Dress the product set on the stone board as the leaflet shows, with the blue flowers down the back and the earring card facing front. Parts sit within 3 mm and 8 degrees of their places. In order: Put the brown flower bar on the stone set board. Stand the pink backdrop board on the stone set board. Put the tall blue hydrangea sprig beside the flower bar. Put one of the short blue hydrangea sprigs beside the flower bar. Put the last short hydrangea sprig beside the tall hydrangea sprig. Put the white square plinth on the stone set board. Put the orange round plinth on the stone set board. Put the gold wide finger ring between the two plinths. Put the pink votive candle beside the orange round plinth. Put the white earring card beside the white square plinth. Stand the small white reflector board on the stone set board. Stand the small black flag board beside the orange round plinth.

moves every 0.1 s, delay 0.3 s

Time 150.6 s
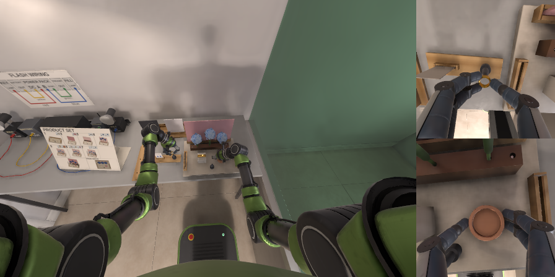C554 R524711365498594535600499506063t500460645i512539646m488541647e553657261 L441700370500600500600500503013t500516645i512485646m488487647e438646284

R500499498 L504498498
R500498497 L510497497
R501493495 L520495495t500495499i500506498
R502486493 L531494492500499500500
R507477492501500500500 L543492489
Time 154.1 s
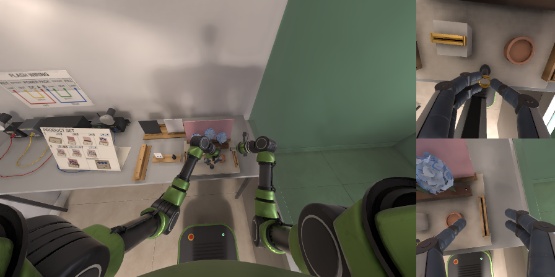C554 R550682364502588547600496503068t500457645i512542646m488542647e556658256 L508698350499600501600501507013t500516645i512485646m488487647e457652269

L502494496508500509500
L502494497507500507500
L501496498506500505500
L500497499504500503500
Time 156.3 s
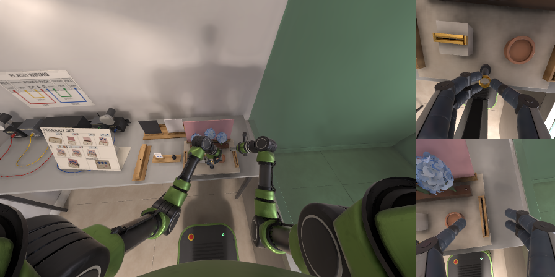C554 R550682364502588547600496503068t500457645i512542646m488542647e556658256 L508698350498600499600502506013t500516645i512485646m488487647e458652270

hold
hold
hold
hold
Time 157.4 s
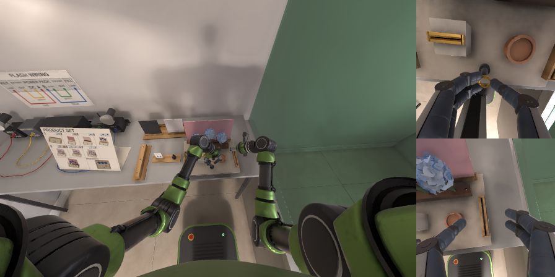C554 R550682364502588547600496503068t500457645i512542646m488542647e556658256 L508699350501600498600499506013t500516645i512485646m488487647e457652270

L500507499
L500507499
L499506499
L499506499
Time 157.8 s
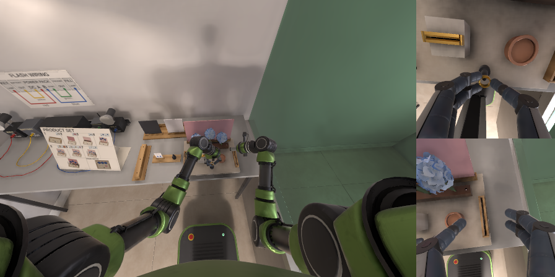C554 R550682364502588547600496503068t500457645i512542646m488542647e556658256 L508701350501600498600499506013t500516645i512485646m488487647e457652270

L499507499
L499507499
L499507499
L500507499
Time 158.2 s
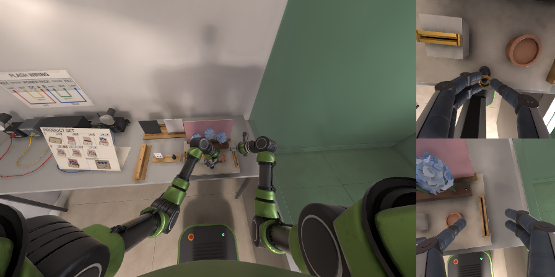C554 R550682364502588547600496503068t500457645i512542646m488542647e556658256 L508703351501600498600499506013t500516645i512485646m488487647e457652270

L500506499
L500506499
L499506499
L499507499
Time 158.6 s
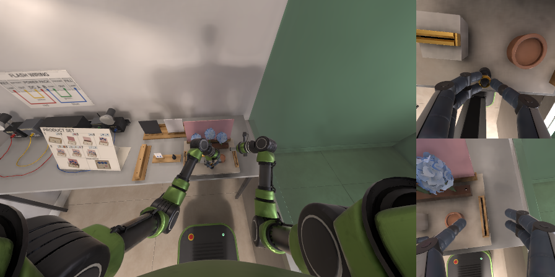C554 R550682364502588547600496503068t500457645i512542646m488542647e556658256 L508706351501600498600499506013t500516645i512485646m488487647e457652270

L499507499
L500507499
L500507499
L500505499
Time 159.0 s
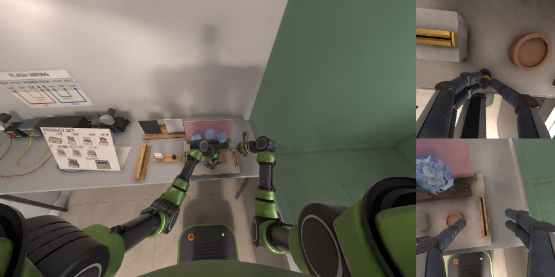C554 R550682364502588547600496503068t500457645i512542646m488542647e556658256 L508708350501600498600499506013t500516645i512485646m488487647e457652270

L500505499
L500499499
hold
hold
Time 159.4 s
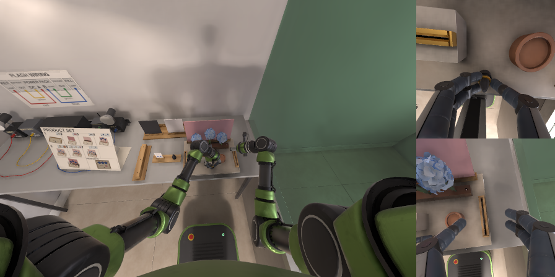C554 R550681364502588548600496503068t500457645i512542646m488542647e556658256 L508709351501600499600499507013t500516645i512486646m488487646e457652271

hold
hold
hold
L499500499
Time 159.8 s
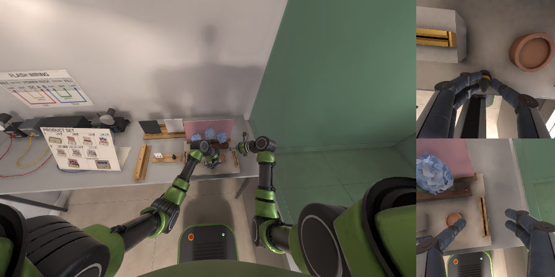C554 R550682364502588547600496503068t500457645i512542646m488542647e556658256 L508709351501600498600499506013t500516645i512485646m488487647e457652270

L499502499500499499500
L499503498
L499505498
Lt500493498i500506498
L500505498
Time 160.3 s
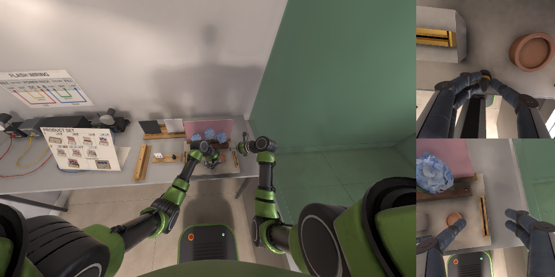C554 R550681364502588547600496503068t500457645i512542646m488542647e556658256 L508709351502600498600498507013t500516645i512485646m488487646e457652270

L500499499
hold
hold
hold
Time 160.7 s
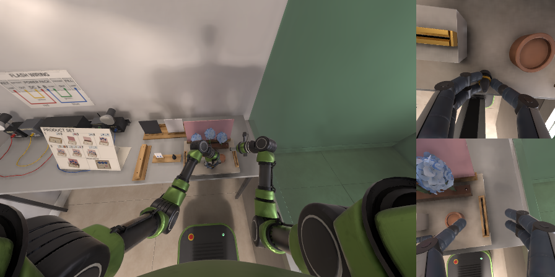C554 R550682364502588548600496503068t500457645i512542646m488542647e556658256 L508709351502600499600498507012t500516646i512486646m488487646e457652270

hold
hold
L499497499t500495498i500504499m500503500
L500494499
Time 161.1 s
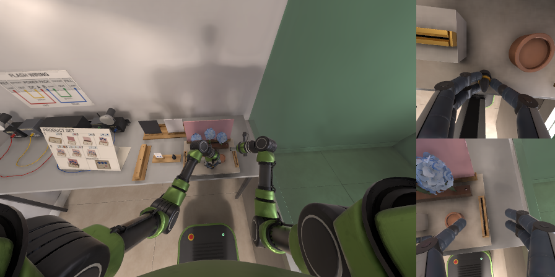C554 R550681364502588547600496503068t500457645i512542646m488542647e556658256 L508709351502600498600498507012t500516645i512485646m488487647e457652270

L500489499
L500485499t500496498i500505498
L499483499
L499482499
L499482499
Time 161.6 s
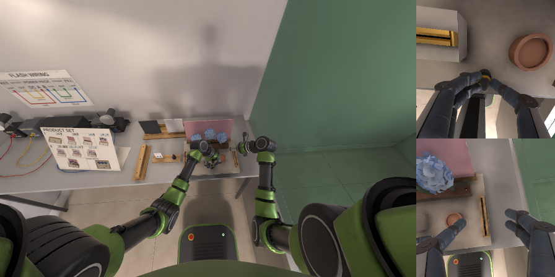C554 R550682364502588547600496503068t500457645i512542646m488542647e556658256 L508707350502600498600498507013t500515645i512485647m488486648e457652270

L500482499
L500484499
L500487499
hold
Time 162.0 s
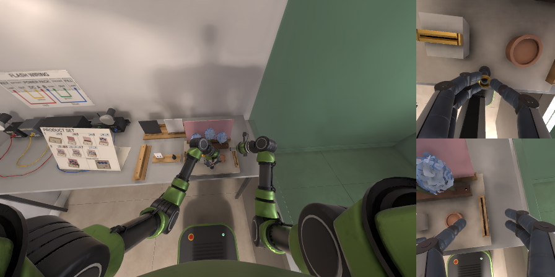C554 R550682364502588547600496503068t500457645i512542646m488542647e556658256 L508702350502600498600498507013t500516645i512485646m488486647e457652270

hold
hold
hold
hold
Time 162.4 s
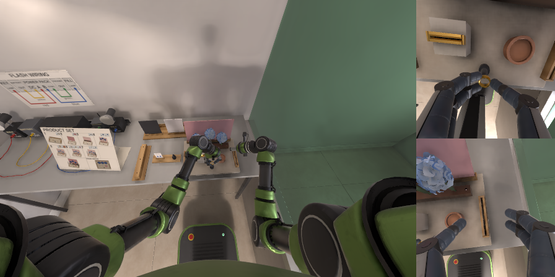C554 R550682364502588547600496503068t500457645i512542646m488542647e556658256 L508698350502600498600498507013t500516645i512485646m488486647e457652270

L499500499500500501500
L500502499501500502500
L500505499502500502500
L500506499
L499507499
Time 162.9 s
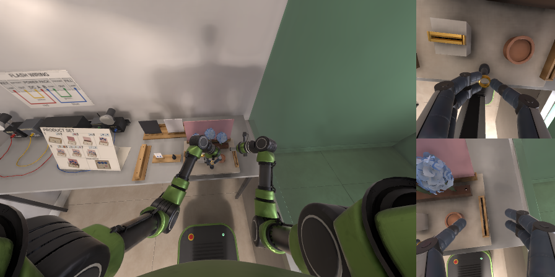C554 R550682364502588547600496503068t500457645i512542646m488542647e556658256 L508698350501600498600499507013t500516645i512485646m488486647e457652270

L499507499
L499507499
L499507499
L500507499
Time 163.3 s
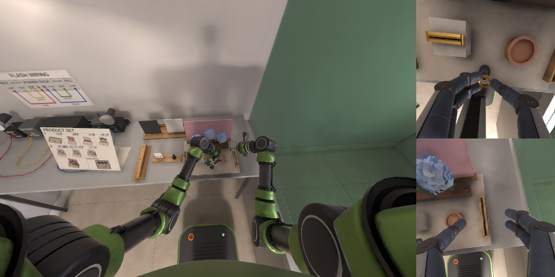C554 R550682364502588547600496503068t500457645i512542646m488542647e556658256 L508700350500600500600500507013t500516645i512485646m488486647e457652270

L500507499
L500507499
L499507499
L499507499
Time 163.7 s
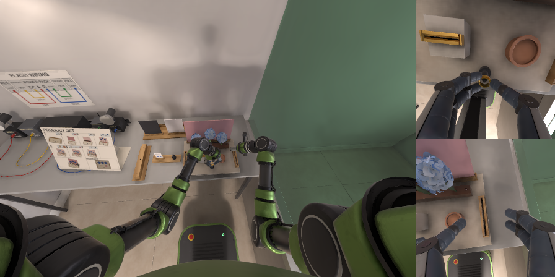C554 R550682364502588547600496503068t500457645i512542646m488542647e556658256 L508703350500600500600500507013t500516645i512485646m488486647e457652269

L499507499
L499507499
L500507499
L500507499
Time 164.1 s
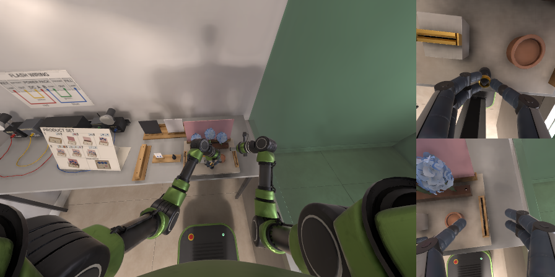C554 R550682364502588547600496503068t500457645i512542646m488542647e556658256 L508705350500600500600500507013t500516645i512485646m488486647e457652269

L500507499t500496499m500504498
L500507499
L499507499
L499505499
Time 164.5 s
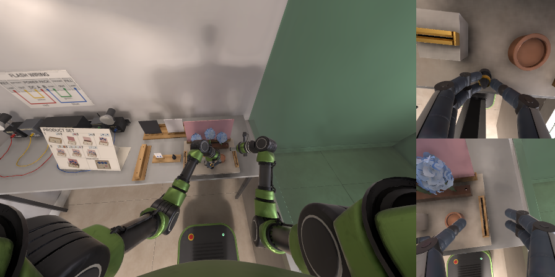C554 R550682364502588547600496503068t500457645i512542646m488542647e556658256 L508707351500600500600500507013t500516645i512485646m488486647e457652269

hold
Lt500494498
hold
L500502499i500505498m500504499
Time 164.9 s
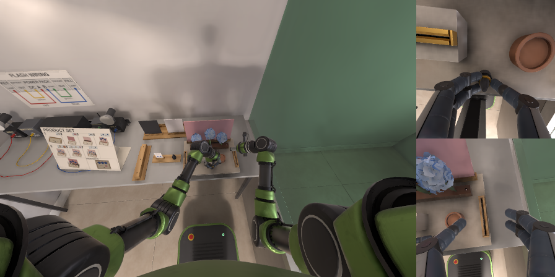C554 R550681364502588547600496503068t500457645i512542646m488542647e556658256 L508709351500600500600500507013t500516645i512486646m488487646e457652269

L500500499
hold
hold
hold
hold
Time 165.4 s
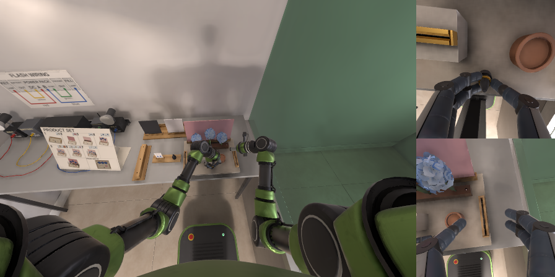C554 R550682364502588547600496503068t500457645i512542646m488542647e556658256 L508709351500600500600500507013t500516645i512486646m488487646e457652269

hold
Rt500504500i500497500m500497500 Li500504499m500503499
Rt500505500 Lt500498500i500502500m500501500
Rt500503500 Lt500501500i500499500m500499500
Rt500505500i500496500m500496500 Lt500502500i500498500m500498500
Rt500500501i500499500m500498500 Lt500503500i500497500m500496500
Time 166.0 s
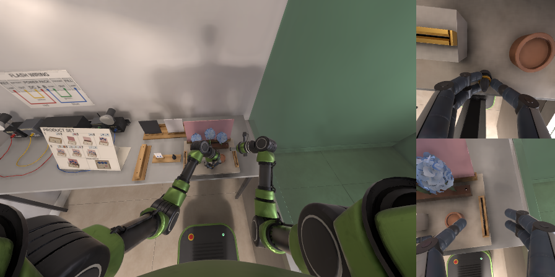C554 R550681364502588547600496503064t500460645i512540646m488540647e556658256 L508709351500600500600500507013t500516645i512485646m488487646e457652269

Lt500504500i500496500m500495500
Lt500504500i500495500m500491501
Lt500503500m500491501
Lt500502500m500496500
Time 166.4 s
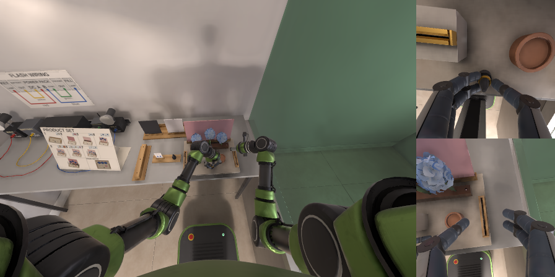C554 R550682364502588547600496503060t500461646i512538646m488538647e556658256 L508709350500600500600500507019t500520645i512482646m488485646e457652269

Lm500499500
hold
L499496499
L499493499
L499487499
L497481499
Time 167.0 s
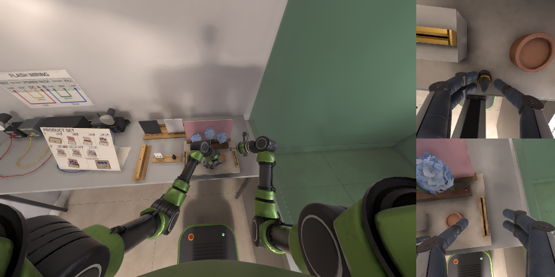C554 R550681364502588547600496503061t500461646i512538646m488538647e556658256 L508709350500600500600500507027t500523646i512478646m488478646e457652269

L493473498
L487466497501501500500
L481465496
L477467495501502501500
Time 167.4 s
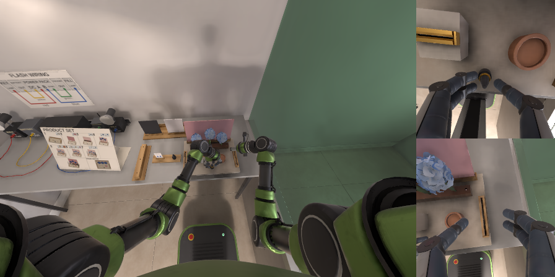C554 R550682364502588547600496503061t500461646i512538646m488538647e556658256 L508705350500600500600500507027t500523646i512478646m488478646e457653269

L478474496
L482481496
L488489497
hold
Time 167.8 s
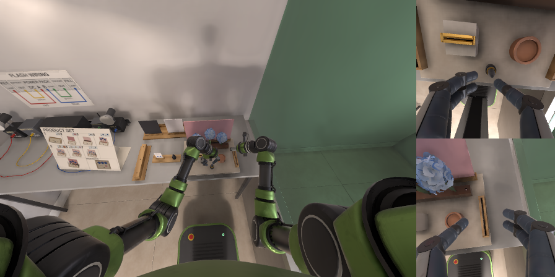C554 R550682364502588547600496503061t500461646i512538646m488538647e556658256 L501694349500600501600500506027t500523646i512478646m488478646e455653267

hold
hold
hold
R500498499 L499498499
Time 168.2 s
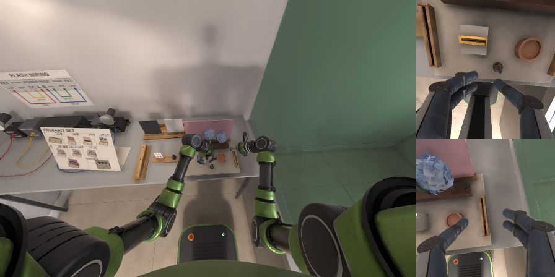C554 R550682364502588547600496503061t500461646i512538646m488538647e556658256 L499691349500600501600500505027t500523646i512478646m488478646e454653267

R500494499e500495501 L499494499e500494501
R500487499e500488501 L499487499e500488501
R499479499e500480501 L500479499e500479501
R499472499e500474502 L500472499e500474501
R499465499e500471503 L500465499e501471502
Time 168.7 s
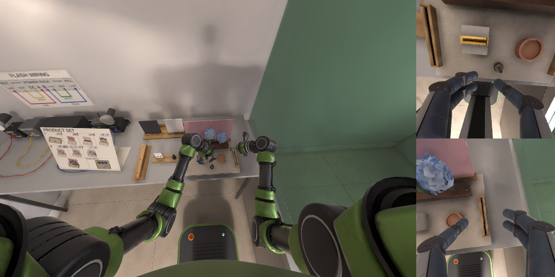C554 R551681364502588547600496503061t500461646i512538646m488538647e556658256 L498691349499600501600501505027t500523646i512478646m488478646e454653267

R499465499e500470503 L500466499e501470502
R500467499e500470502 L500467499e500470502
R500470499e500470501 L499470499e500470501
R500470499e500470501 L499470499e500470501
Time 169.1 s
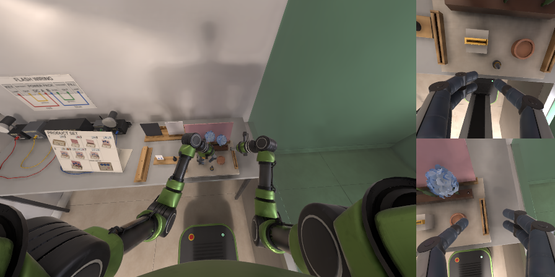C554 R550680364502588548600496502061t500461646i512538646m488538647e556658256 L498690349499600501600500505027t500523646i512478646m488478646e454653267

R499470499e500470501 L499470499e500470501
R499470498e500470501 L500470499e500470501
R499470498e500470501 L500471499e500470501
R500469499e500470501 L500470499e500470501
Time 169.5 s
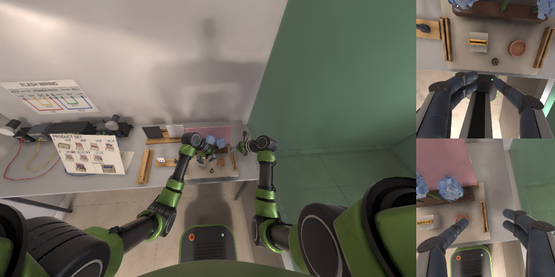C554 R550680364502588547600496503061t500461646i512538646m488538647e556658256 L498690349499600501600501505027t500523646i512478646m488478646e454653267

R500469499e500470501 L499470499e500470501
R500469499e500470501 L499469499e500470501
R499470499e500470501 L499470499e500470501
R499472499e500470500 L500472499e500470500
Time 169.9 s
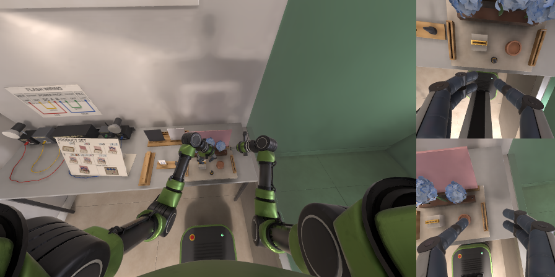C554 R550680364502588547600496503061t500461646i512538646m488538647e556658256 L498690349499600501600501505027t500523646i512478646m488478646e454653267

R499476499e500470499 L500476499e500470499
R500483499e500477499 L500483499e500477499
hold
R500495499
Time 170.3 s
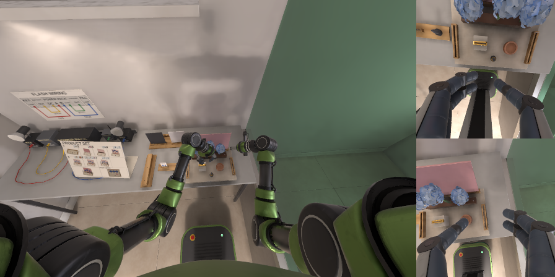C554 R550681364502588547600496503061t500461646i512538646m488538647e556659256 L498691349499600501600500505027t500523646i512478646m488478646e454655267

L499497499
R499498499
hold
hold
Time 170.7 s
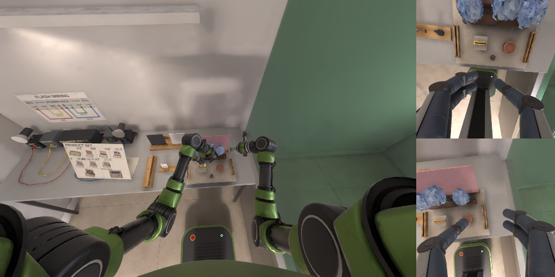C554 R550682364502588547600496503061t500461646i512538646m488538647e556658256 L498692349499600501600501505027t500523646i512478646m488478646e454653267

hold
B502500501
B509502507
B521506516
B533510525
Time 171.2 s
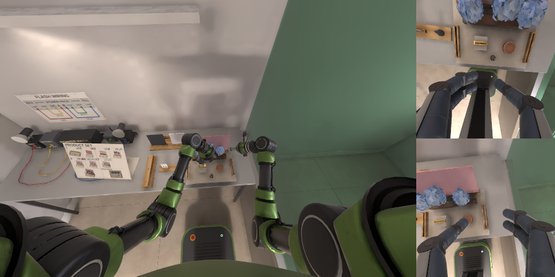C554 R550682364502588548600496503061t500461646i512538646m488538647e556658256 L498691349499600501600501505027t500523646i512478646m488478646e454653267

B543512532
B549514537
B551514539
B549514537
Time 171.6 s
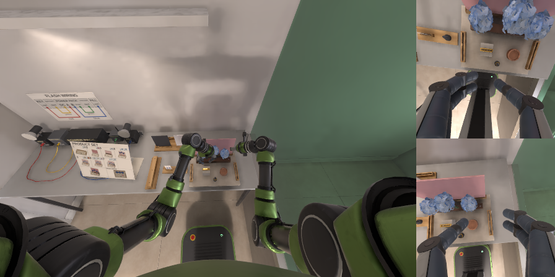C553 R550681365502588548600496503061t500461646i512538646m488538647e555658258 L498691350499600502600501505027t500523646i512478646m488478646e453654270

B543512533
B534510526
B523506518
L501498495 B511503509
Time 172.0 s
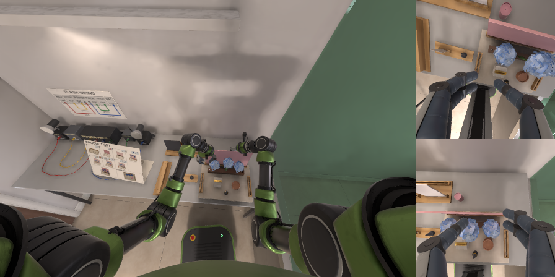C554 R551682363502588547600496503061t500461646i512538646m488538647e557657253 L499692348500600501600500505027t500523646i512478646m488478646e454653265

B508501506
B514501510
B527502519
B538503527
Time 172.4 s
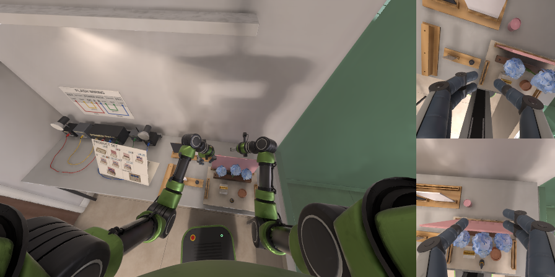C554 R551681363502588547600496502061t500461646i512538646m488538647e557658254 L499691348500600501600500505027t500523646i512478646m488478646e455654265

B546503532
B550504535
B551504536
B548504534
